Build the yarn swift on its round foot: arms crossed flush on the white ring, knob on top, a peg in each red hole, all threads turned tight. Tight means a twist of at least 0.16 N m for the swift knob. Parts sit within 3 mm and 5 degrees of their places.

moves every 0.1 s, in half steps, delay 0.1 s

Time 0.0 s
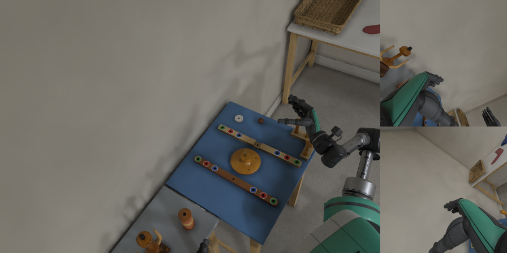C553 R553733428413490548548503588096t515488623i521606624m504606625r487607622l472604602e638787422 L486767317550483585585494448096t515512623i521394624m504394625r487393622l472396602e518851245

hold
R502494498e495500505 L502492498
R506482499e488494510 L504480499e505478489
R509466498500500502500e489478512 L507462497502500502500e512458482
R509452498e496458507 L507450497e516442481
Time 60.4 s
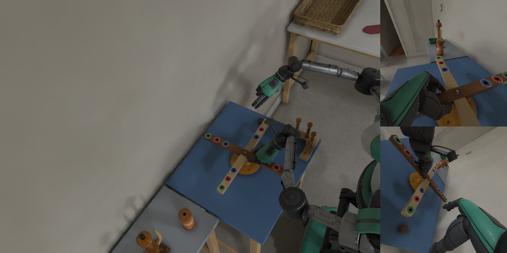C553 R544803499465590525430492429092t515494624i523599626m506603625r490540566l479539560e655779491 L525831438452582532558502581016t516475625i516433626m507455563r490457556l478458551e554787361

R500516502493500492500t500512500m500488500 L498498502492500488500t499501500i500498500
R497522503492500488500t500512500i500493499m500488500 L498496502493500486500t500502500i500498500
R497528503491500486500t500512500i500490499m500488500 L500492502492500488500t500503500i500497500
R497530503491500486500t500506500i500489500m500488500 L498482500t500506500i500493500m500501505r500501504l500501501
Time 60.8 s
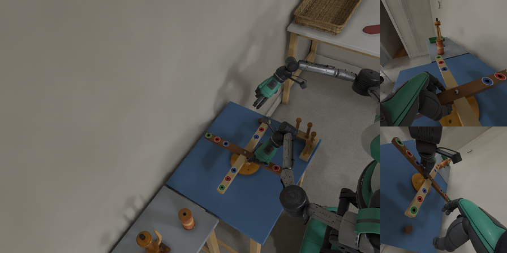C553 R544807499471593521429494430062t515511624i523589626m506587625r490540566l479539560e653780490 L525831438460587527558501581019t516477625i516430626m507455563r490457556l478458551e554786362

R498530502489500485500t500503500i500489500m500495500 L500472498498502498500m500501506l501502505
R498532502489500485500t500502500i500495500m500495500 L494454480502508502500m500500506r500503504l500502504e472478471
R498534502489500485500t500499500i501500500m500499500 L487438456505518503500i500499500m500500506r500501505l501502504e447470435
R497534503491500486500t501504500i500499500m500496500r500500499l500500499 L475434427507526506500m499500505r500501505l500501504
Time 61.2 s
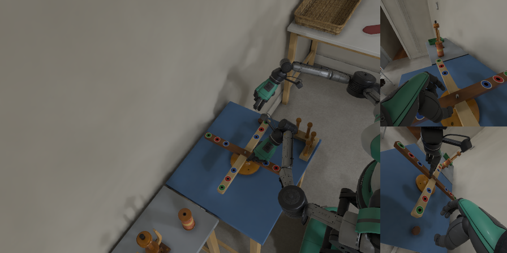C553 R544814500481597514429496430047t515516624i523578625m506578625r490540566l479539560e647782489 L524824436461588528561502579027t515482625i516423626m507456569r490459561l478460555e552783361

R496534501491500486500t500501500i500498500m500499500r500501500l500501500 L469438407509530506500
R496538501491500486500t500504500m500498500r500500499l500500499e471502494 L465442398509534506500m500500502l500500503
R498542502490500488500t500499500m500501500r499500500l500500501 L466442396509534506500r500500501
R498542502492500490500 L468444397509534506500r500500501e478474338
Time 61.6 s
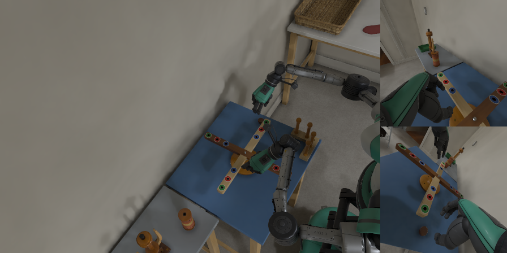C553 R543822500491599507428498430043t515518624i523576625m506576625r490540566l479539559e641783488 L518811419466584542577500564028t516483625i516423626m506457574r490460565l479461559e540778337

R498542502494500490500t500499500m500501500 L468444397511534506500e500472334
R500542502495500493500 L469444399511534505500e518472334
R500538500495500495500r501500500 L471448401509532504500e537476342
R500536500497500495500 L474458421507526506500
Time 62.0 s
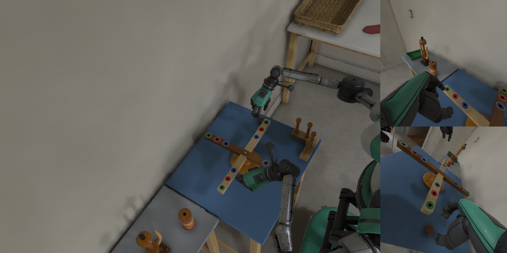C553 R543830500497600503428500430044t515517624i523576625m506577625r490540566l479539560e637784486 L512799399474579556590499544028t516483625i516423626m507457574r490460566l479461559e539773303

R498526500497500495500 L481468445505518505500
R500522502 L490484471502510500500
R500514502 L494492489
hold
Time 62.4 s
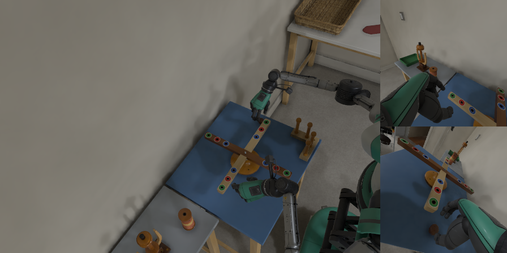C553 R543836500500600501428500430044t515517624i523576625m506577625r491540566l479539560e634786485 L509794389479577561595500533028t516483625i516423626m507457574r490460566l479461559e546770284

R500502500
hold
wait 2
R502510502t500503500i500497500m500497500
R501522504t500504500i500498500m500498500l500500499
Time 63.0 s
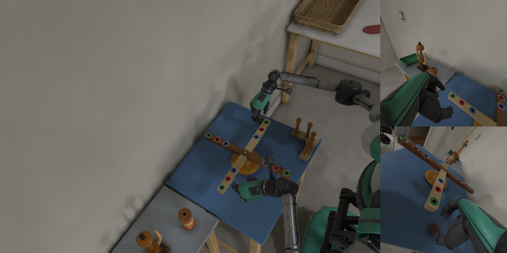C553 R543836500499600501428500430044t515517624i523576625m506577625r491540566l479539560e634787484 L509794389479577561594500533028t516483625i516423626m507457574r490460566l479461559e546770284

R501536504t500502500
R499540504500502498500t500503500i500498500m500498500
R500538502t500508499i500496500m500496499r500501498l500500498
R500528500t500502500i500499500m500499500r499500500l501500500
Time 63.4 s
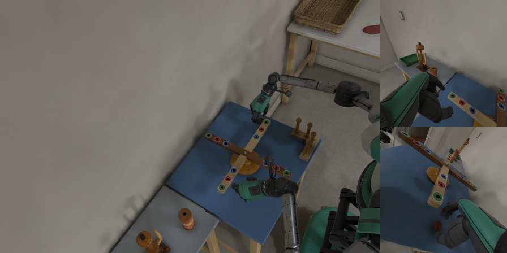C553 R544843501500600501428501431039t515520624i523574625m506574625r491540566l479539559e633789483 L509794389479577560594500533028t516483625i516423626m507457574r490460566l479461559e546770284

R502516500t500506499i500497499m500497499r500500499l501500500
R500508500t500502500i500496500m500496500r500500501l500500501
Rl500500501
Rt500502501m500497501
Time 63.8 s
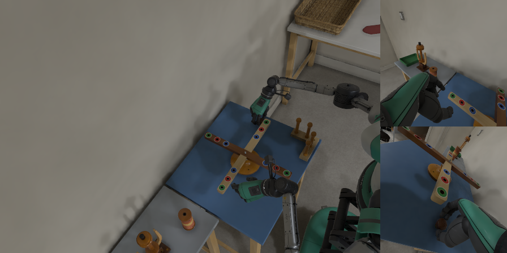C553 R544847501500600501428501431029t515526624i523570625m506571624r490540565l479539559e632790482 L509794389479577560594500533028t516483625i516423626m507457574r490460566l479461559e546770284

Ri500496500m500496500
Rt500503500i500495500m500496500
Rt500499500i501500500m500498500
R502492500t500507498i500499499l500500499
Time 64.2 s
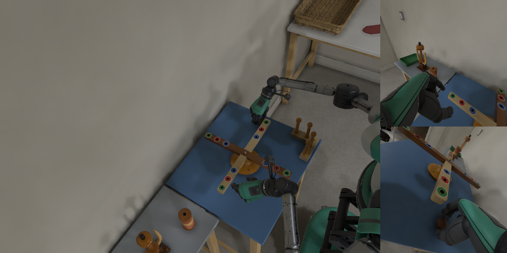C553 R543847501500600501428501431025t515526625i524566626m506567625r490540566l479539560e632790482 L509794389479577560594500533028t516483625i516423626m507457574r490460566l479461559e546770284

R502480500t501513497i499497499m500497499r500500497l500500498
R500454500502498502500t501516496i499494499m500495498l501500497
R500428500i499493498m500494497r500500497
R501406496500494500500i499491498m500492497r500500497l501501497
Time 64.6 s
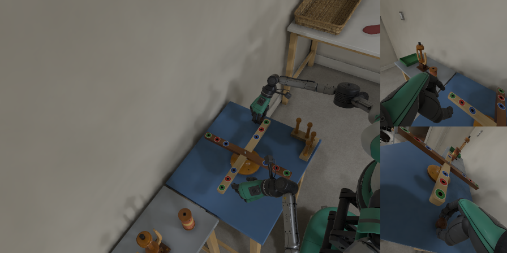C553 R544843501500600501428501431023t515529624i524567626m506567626r490540564l479539558e633789483 L509794389479577560594500533028t516483625i516423626m507457574r490460566l479461559e546770284

R498396489498490498500
R488404471500484500500r500500497l500500498e480462506
R474426441500476500500r500500497l500500498
R465454417500470498500
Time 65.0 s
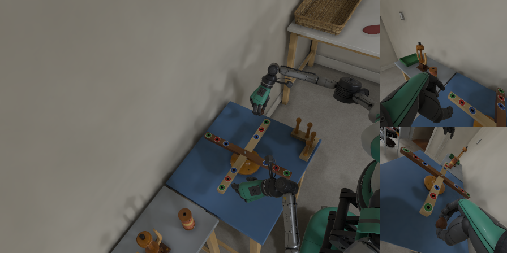C553 R542824499500600501432501426022t515529624i524566625m506566625r491540561l479540555e632782485 L509794389479577560594500533028t516483625i516423626m507457574r490460566l479461559e546770284

R456474402500468498500r500501497l500501498
R455490400500468500500
R455496400498468500500
R456500400498468500500r499501499l500501499
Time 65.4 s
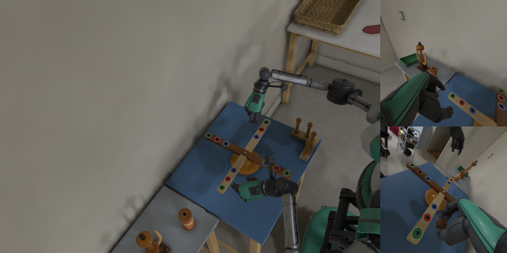C553 R534817481500600502450502413022t515529624i524566625m506566625r491541557l479540552e622781481 L509794389479577560594500533028t516483625i516423626m507457574r490460566l479461559e546770284

R455500398500468500500e438490458
R455500400500468500500
R458500405500470500500r500501499l500501499
R464504414500474500500
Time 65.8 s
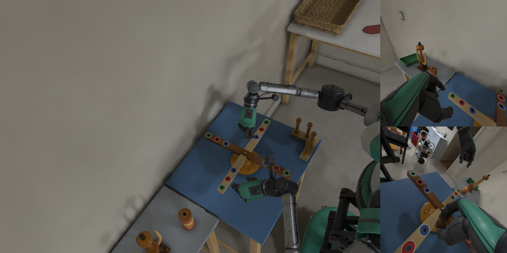C553 R525817460500600502471502404022t515529624i524566625m506566625r490542557l478541552e610779472 L509794389479577560594500533028t516483625i516423626m507457574r490460566l479461559e546770284

R470506432500478500500
R480510453500484502500
R488518473498488502500
R496518489
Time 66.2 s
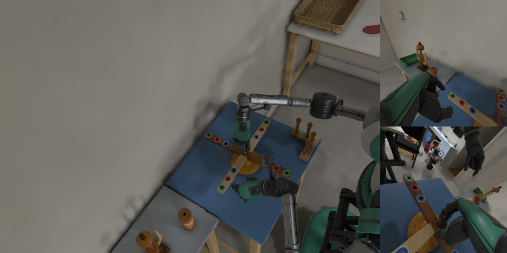C553 R519818446500600502486502401022t515529624i524566625m506566625r490543556l478542551e600778462 L509794389479577560594500533028t516483625i516423626m507457574r490460566l479461559e546770284

R498510498500498500500
hold
hold
hold
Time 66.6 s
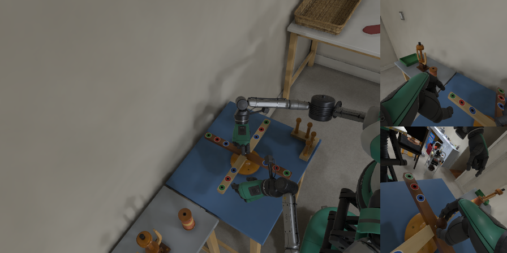C553 R518821444500600501489501401022t515529624i524566625m506566625r490543556l478542551e599778460 L509794389479577560594500533028t516483625i516423626m507457574r490460566l479461559e546770284

hold
R500500500
R498502500
R498506500
R500508500
R502510500
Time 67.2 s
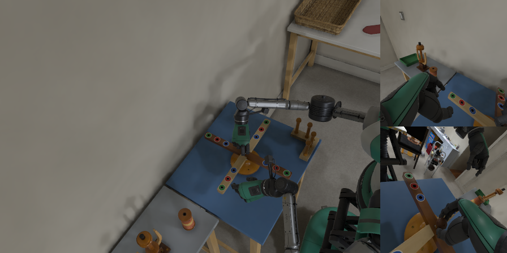C553 R518822444500600501489501401022t515529624i524566625m506566625r490543556l478542551e598778459 L509794389479577560594500533028t516483625i516423626m507457574r490460566l479461559e546770284

R500510500
R500506500
hold
hold
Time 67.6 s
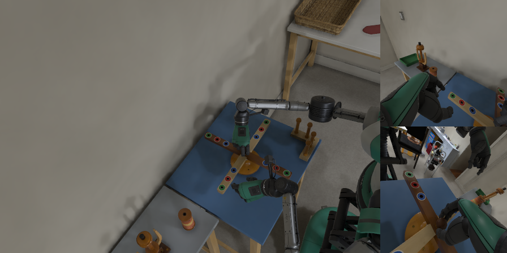C553 R518823444500600501489501401022t515529624i524566625m506566625r490543556l478542551e598779459 L509794389479577560594500533028t516483625i516423626m507457574r490460566l479461559e546770284

R500500502500536500500t502515496
R500500502500574498500t502517495i499492497e568536570
R502500502500600500500
R501500504500608500500
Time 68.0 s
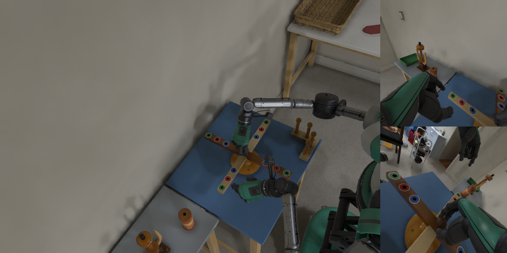C553 R518823444500600502459502409022t515529624i524566625m506566625r490543556l478542551e605783466 L509794389479577561594500533028t516483625i516423626m507457574r490460566l479461559e546770284

R502500502500612500500
R500500502502612500500
R499500504502614500500
R499502504502614502500
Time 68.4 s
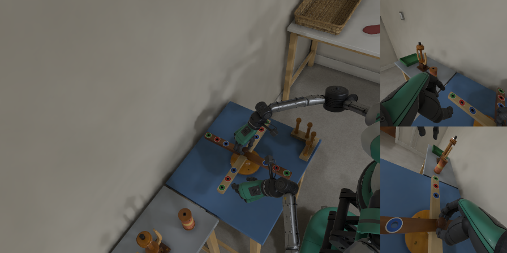C553 R518823444501600502407501463022t516529624i525566625m506566625r490543556l478542551e619786477 L509794389479577561594500533028t516483625i516423626m507457574r490460566l479461559e546770284

R499502504500616502500
R499502506500618500500
R497502505500622500500
R497502505502622498500
